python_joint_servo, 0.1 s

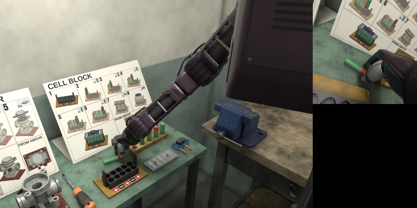R joints 33 29 -82 56 0 -42 118, 488 -221 813, 10 14 -99, 80 -60 0, 7, tips 13 24 105, 13 51 106, 6 37 62, -9 34 55, -18 33 50. Torso joints 900. Camera 79 393 1415, 35 -81 -47, -92 -40 2
arm.servo_j([0.583, 0.510, -1.439, 0.985, -0.001, -0.727, 2.066])
arm.gripper.move(0.007)
arm.move_thumb(0.013, 0.024, 0.105)
arm.move_index(0.013, 0.051, 0.106)
arm.move_middle(0.006, 0.037, 0.062)
arm.move_ring(-0.009, 0.034, 0.055)
arm.move_little(-0.018, 0.033, 0.050)
torso.move(0.900)

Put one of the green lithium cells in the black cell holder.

arm.servo_j([0.582, 0.508, -1.439, 0.982, -0.003, -0.725, 2.068])
arm.gripper.move(0.000)
arm.move_thumb(0.013, 0.032, 0.102)
arm.move_index(0.014, 0.043, 0.104)
arm.move_middle(0.006, 0.037, 0.060)
arm.move_ring(-0.009, 0.034, 0.053)
arm.move_little(-0.017, 0.033, 0.048)
